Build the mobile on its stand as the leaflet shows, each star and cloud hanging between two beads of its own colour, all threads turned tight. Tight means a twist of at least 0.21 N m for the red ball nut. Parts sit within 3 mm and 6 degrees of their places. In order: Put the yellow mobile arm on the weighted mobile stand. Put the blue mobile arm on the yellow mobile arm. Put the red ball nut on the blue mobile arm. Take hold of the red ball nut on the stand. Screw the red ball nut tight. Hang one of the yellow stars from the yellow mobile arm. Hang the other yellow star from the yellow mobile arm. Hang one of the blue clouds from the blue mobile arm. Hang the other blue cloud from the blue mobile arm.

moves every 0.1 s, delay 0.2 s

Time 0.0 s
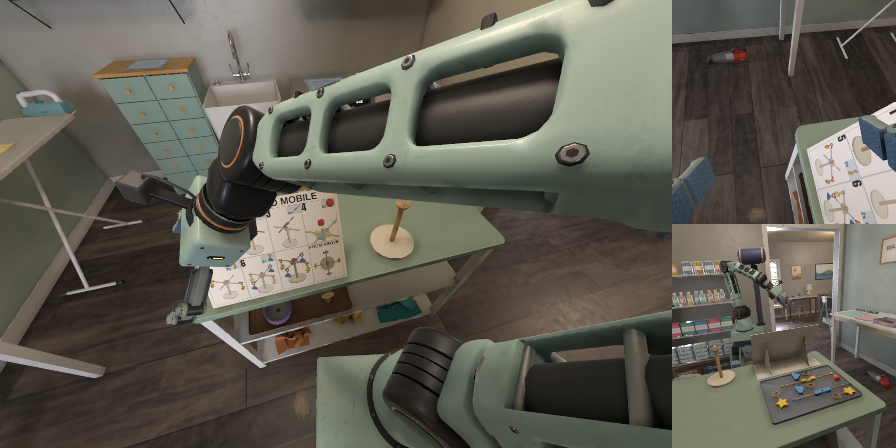C548 R434581299433574500476478595138e545501245 E498548

hold
R501500503500501500500
R503500507499503500500
R509500518498508501500
R516500533498514501500
R521499545497518502500
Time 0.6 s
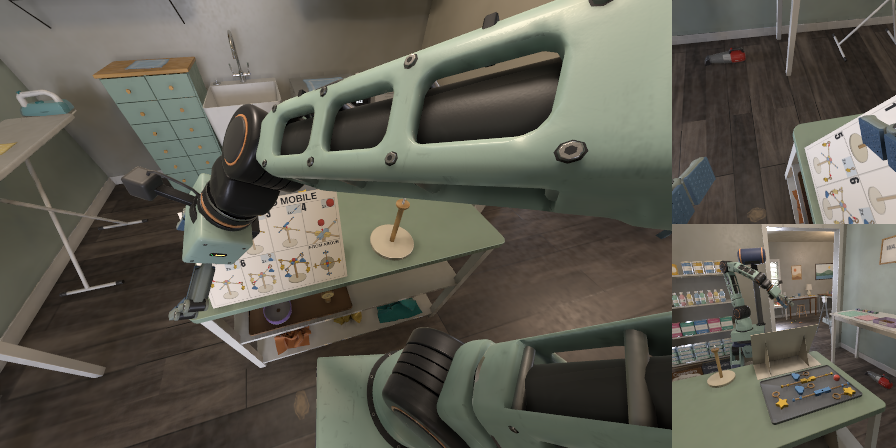C548 R435581302433574502479479595138e545502245 E498548

R524499553496522503500
R526500555496523503500
R526500554497523502500
R526499555497523503500
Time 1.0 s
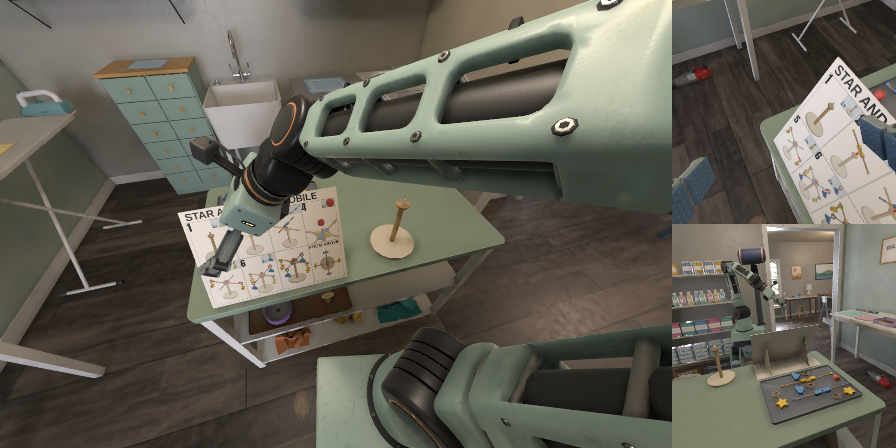C548 R447580324433572520512484598138e543501243 E498548

R526499556497523503500
R526500555497523503500
R526500555498523504500
R526499555498523504500
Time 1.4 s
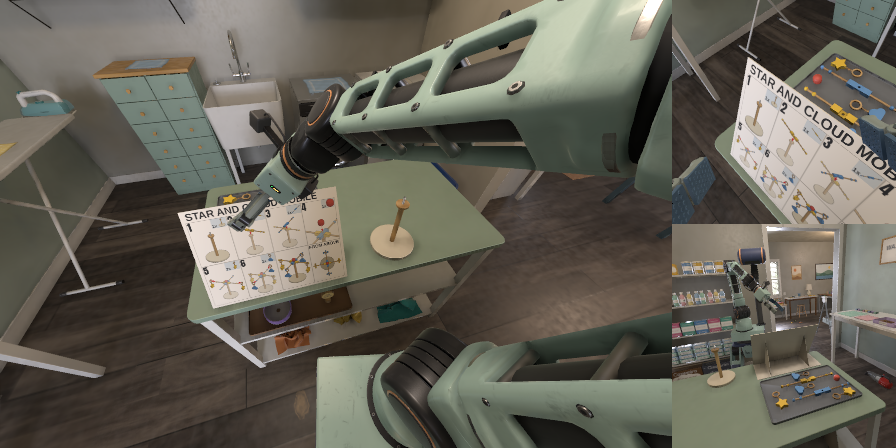C548 R457580344438570535541490591138e539501246 E498548

R526499555498523504500
R524499552499522504500
R523500548499521504500
R518500537500516503500
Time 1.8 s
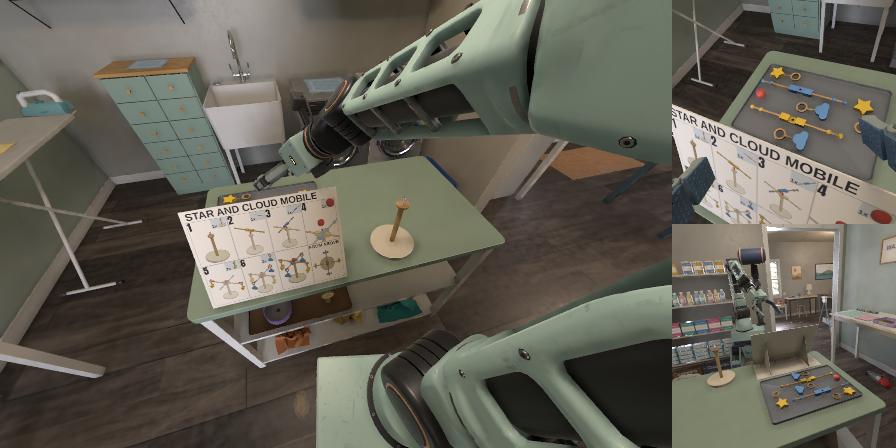C548 R471580370450568554572497570138e532499255 E498548

R510500521500509502500
R504499509501504501500
R501500502501502500500
hold
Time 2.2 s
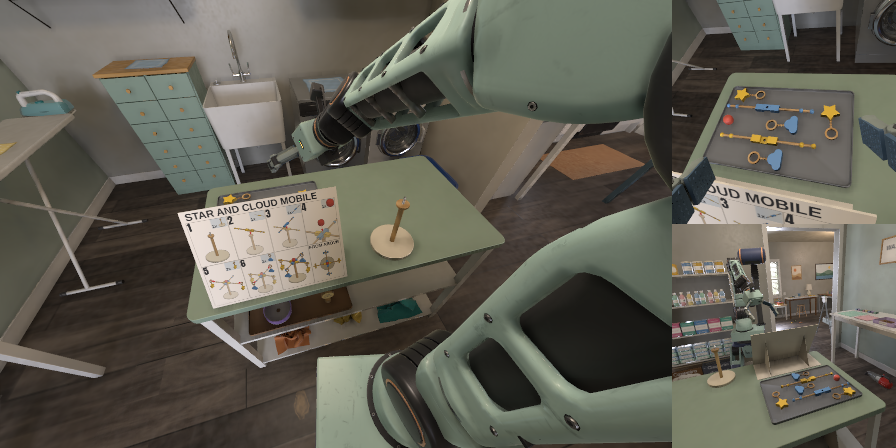C548 R477580381457567561582501557138e529499260 E498548

hold
hold
hold
Re504500502
hold
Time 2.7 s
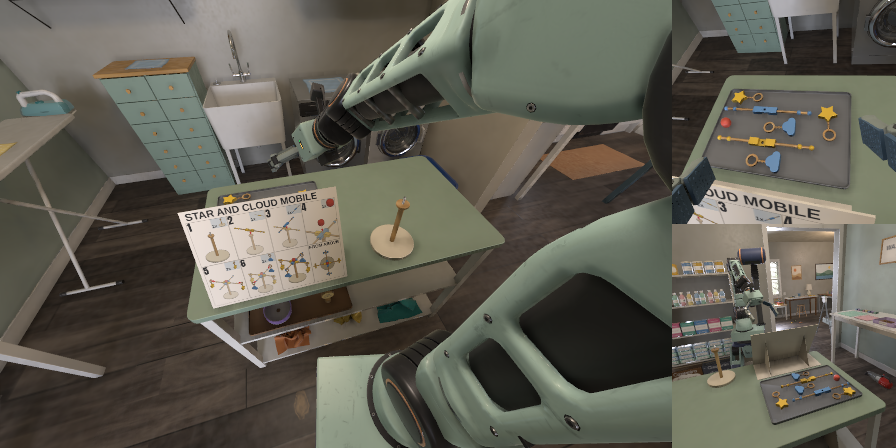C548 R476580381458567561582500557138e529499260 E498548

hold
Re504500502
hold
hold
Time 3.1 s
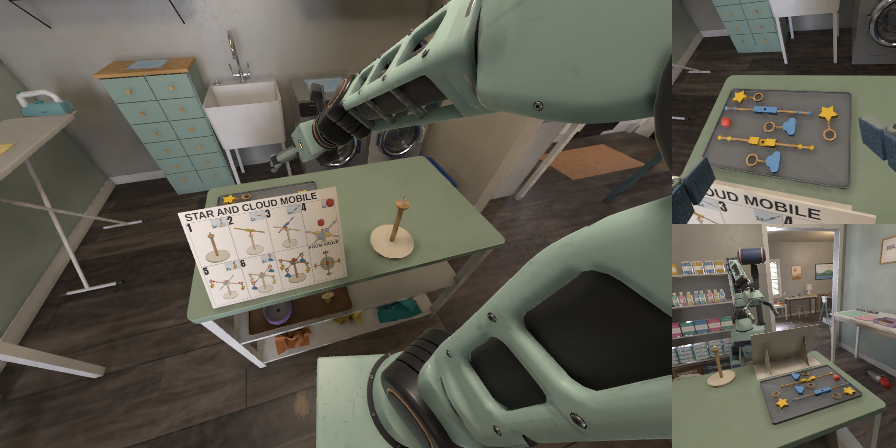C548 R476580381458567561582500557138e530499260 E498548

hold
hold
hold
B500503502
B500508504
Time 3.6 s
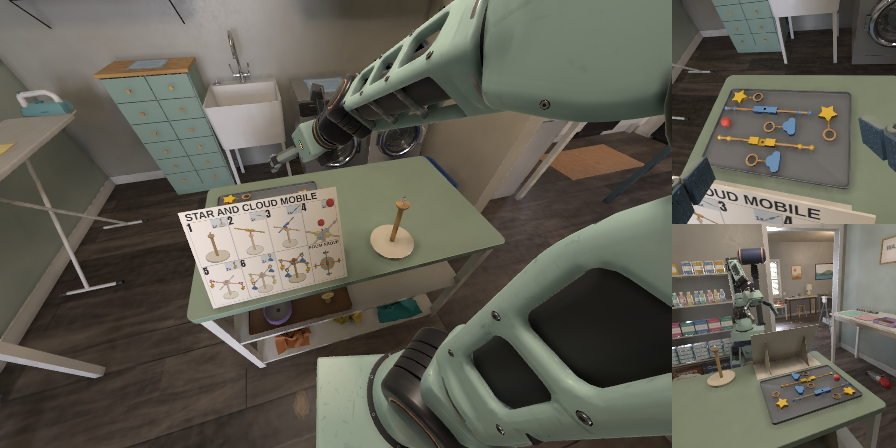C548 R476580381458567561582500557138e531499261 E498548

B499513507
R499500500 B499518510
B499523512
B499527514
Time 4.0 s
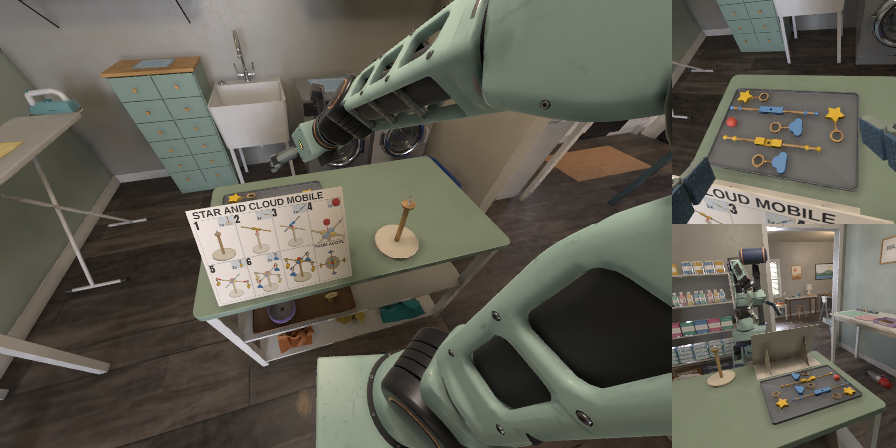C548 R476580381458567561582500557138e532499261 E498548

B498530516
B498533518
B498535519
B498537520
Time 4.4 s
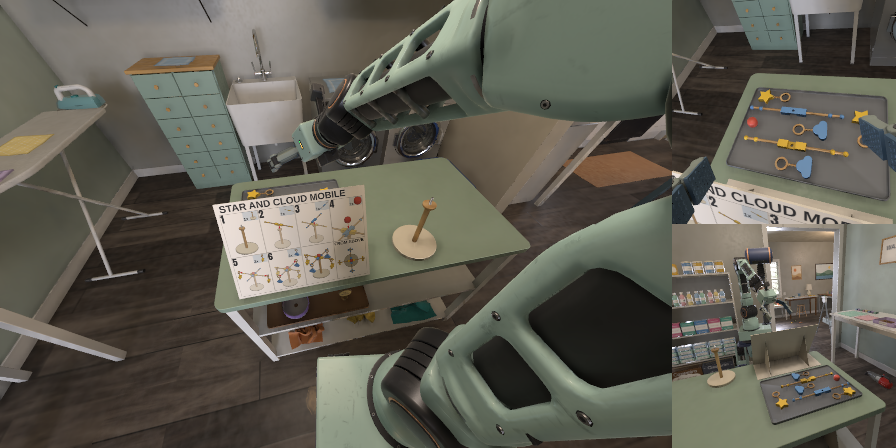C548 R476580381458567561582500557138e531499261 E498548

B498536520
B498536519
B498536519
B498535519
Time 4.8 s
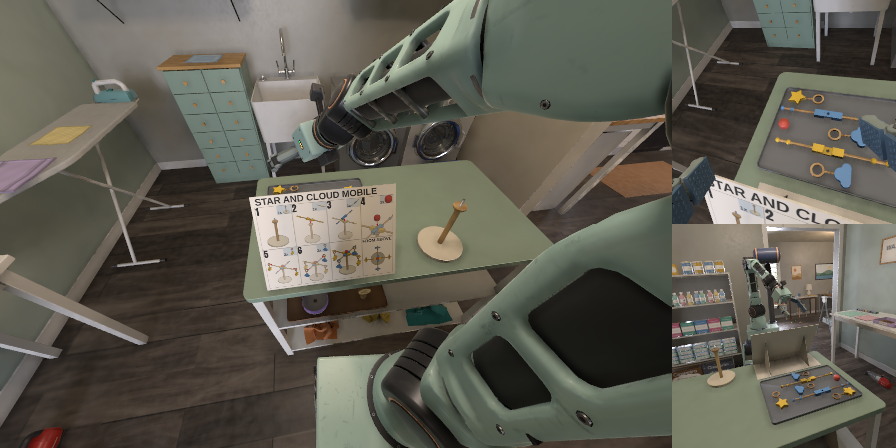C548 R476580381458567561582500557138e533499261 E498548

B499531517
B499528515
B499525513
B499520511
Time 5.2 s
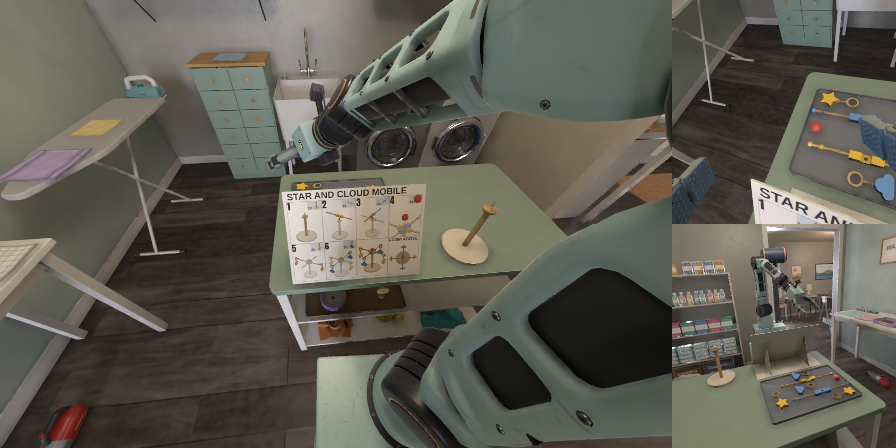C548 R476580381458567561582500557138e531499261 E498548

B499516509
B499511506
B500506503
hold
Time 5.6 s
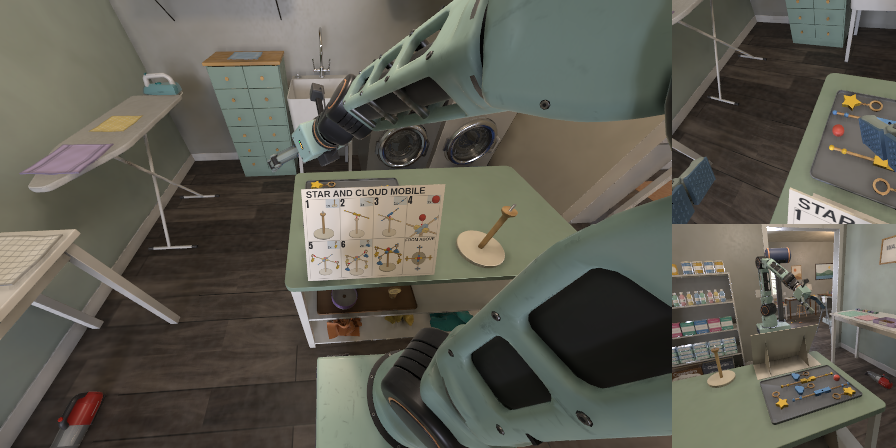C548 R477580381458567561582500557138e531499261 E498548

B500503500
B500507500
B501511500
B501515500
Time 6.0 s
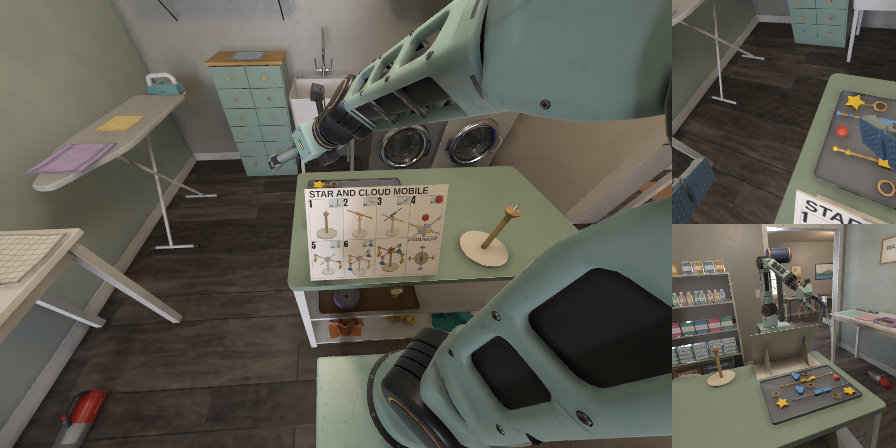C548 R476580381458567561582500557138e531499261 E498548

B501518500
B502522500
R499500500 B502524500
B502527501
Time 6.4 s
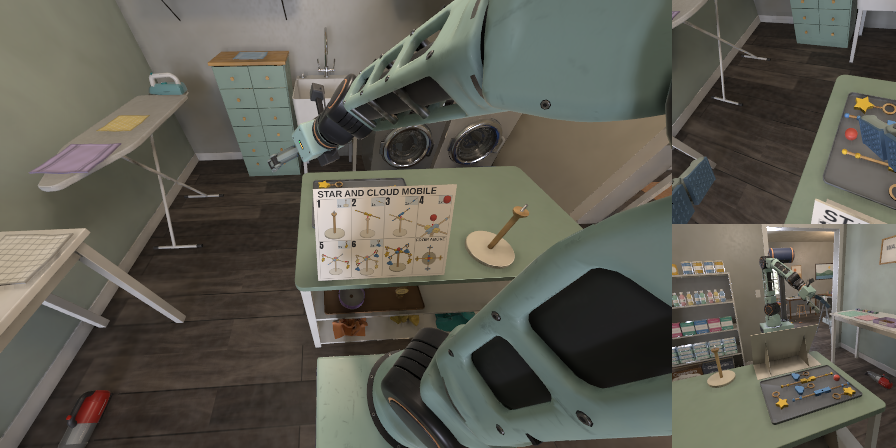C548 R476580381458567561582500557138e531499261 E498548

B502529501
B502532500
B502534500
B503535500
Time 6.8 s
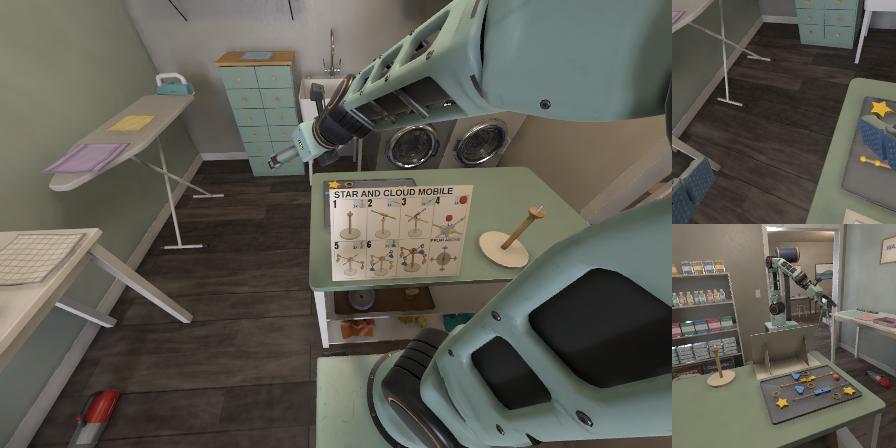C548 R476580381458567561582500557138e531499261 E498548

B503537500
B503539500
B503539501
B503539501
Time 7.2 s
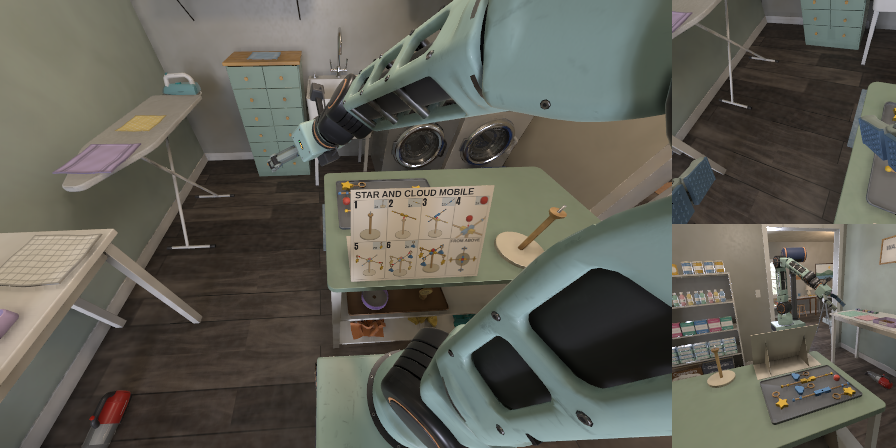C548 R476580381458567561582500557138e531499261 E498548

B503538500
B502538500
B502538500
B503536500
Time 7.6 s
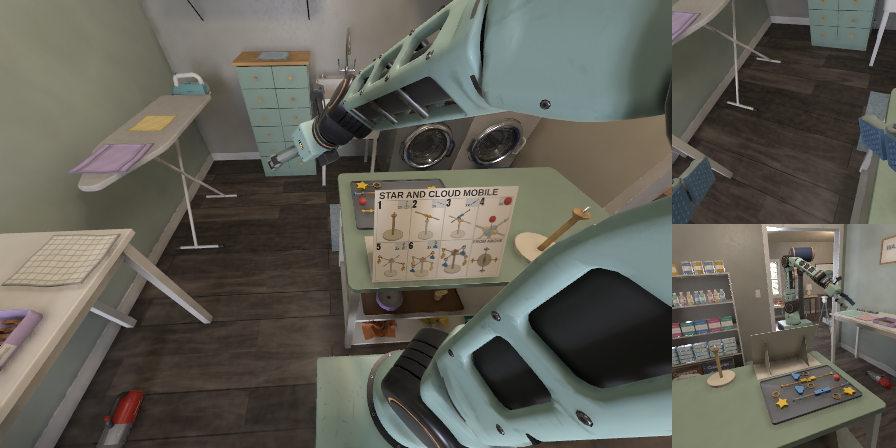C548 R476580381458567561582500557138e533499261 E498548

B503536500
B502534500
B502531501
B502528501
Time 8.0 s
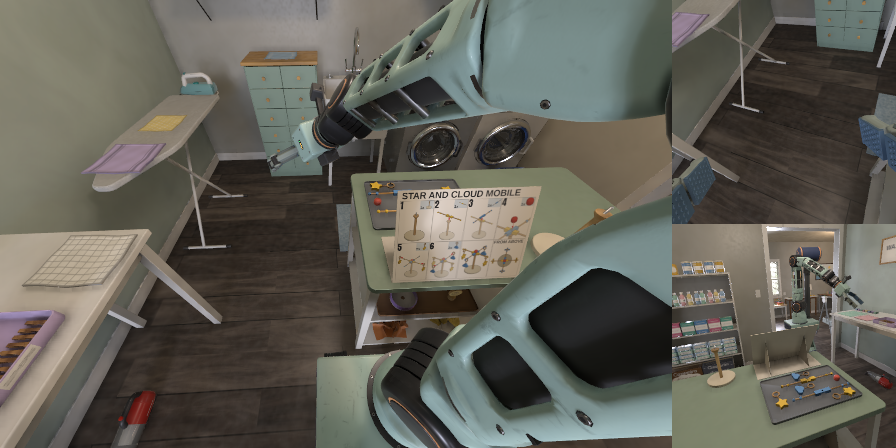C548 R476580381458567561582500557138e531499261 E498548

B502526500
B502523500
B502519500
B501516500
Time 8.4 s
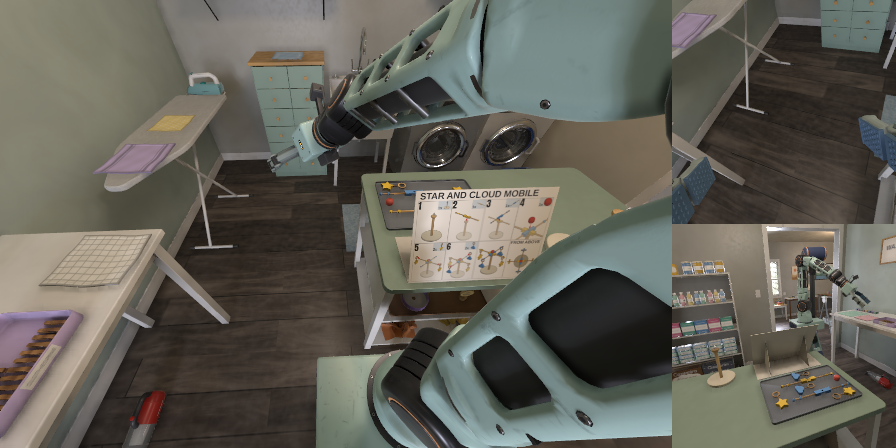C548 R476580381458567561582500557138e532499261 E498548

B501513500
B500510500
B500506500
hold
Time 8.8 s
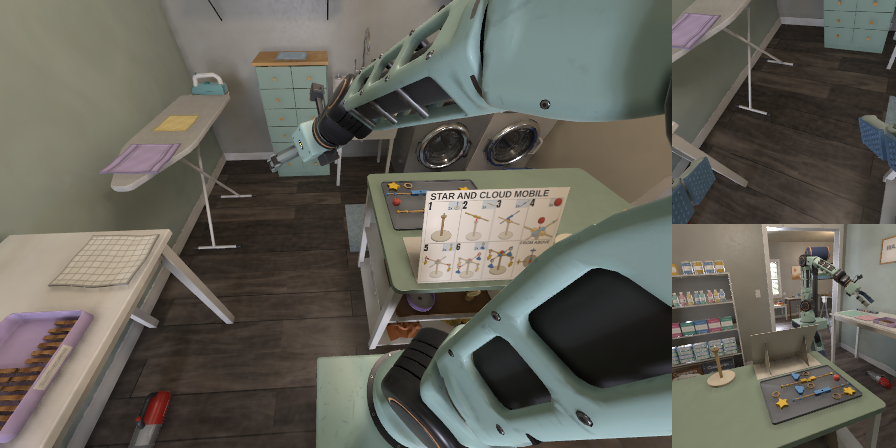C548 R476580381458567561582500557138e531499261 E498548

hold
hold
hold
hold
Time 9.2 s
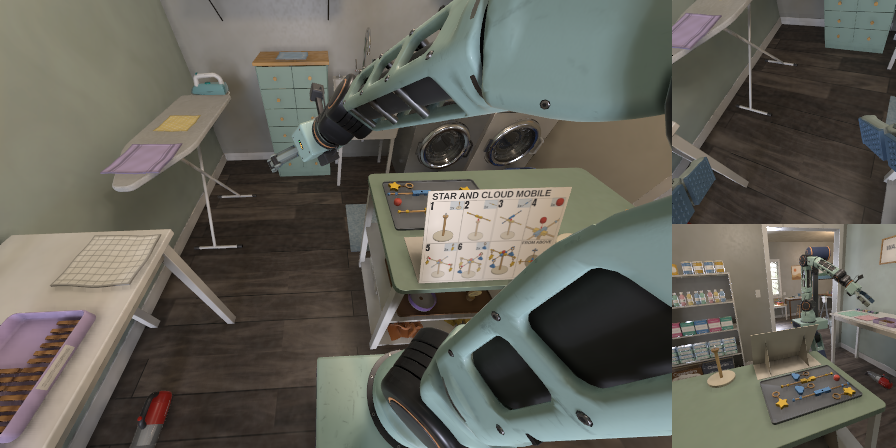C548 R476580381458567561582500557138e531499261 E498548

E500489
E485479
E451482
E420489
E408496
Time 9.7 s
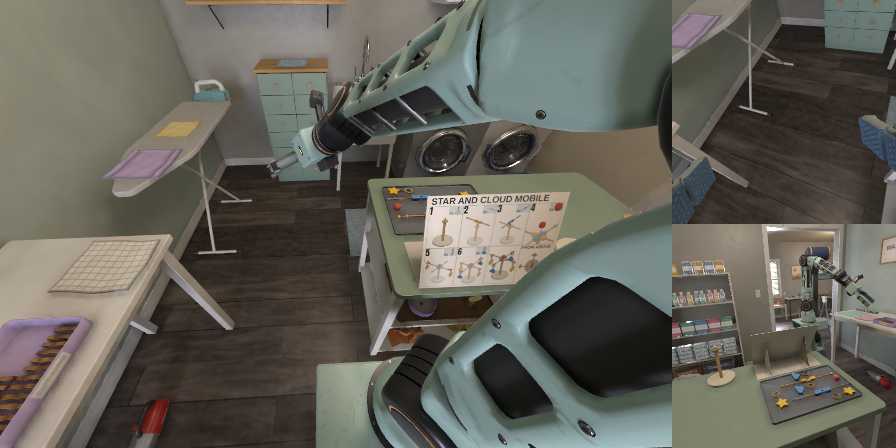C546 R475581380457567561582500558138e531500261 E497546

E423499
hold
hold
hold
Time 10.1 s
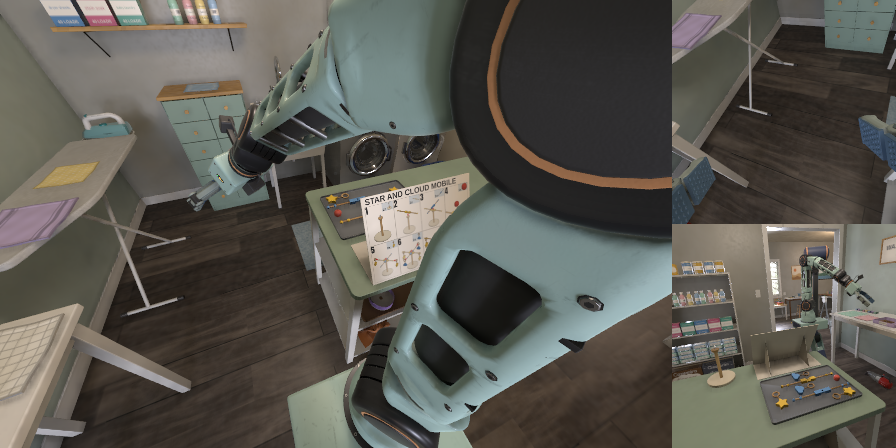C544 R426581364439567543558500582138e518500271 E477544

hold
hold
hold
hold
R501500503502499499500
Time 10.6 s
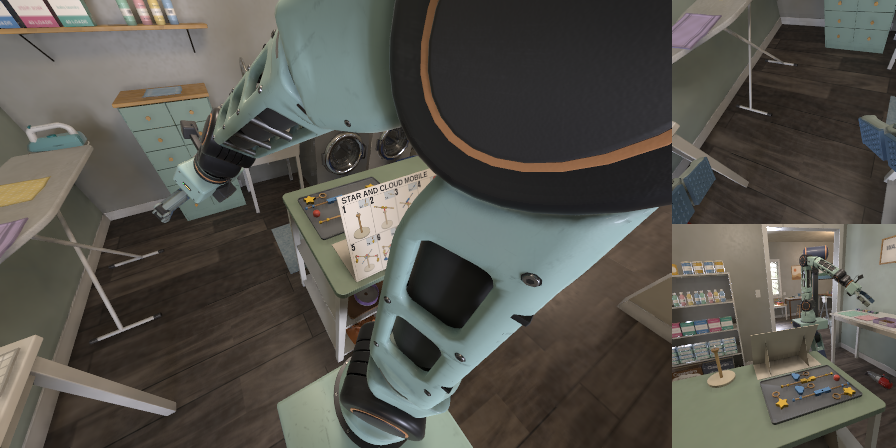C544 R416581359436567538551500586138e515500272 E473544

R502500507506497496500
R505500516515493491500
R509500524523489486500
R512500530527485481500
R513500533529484477500
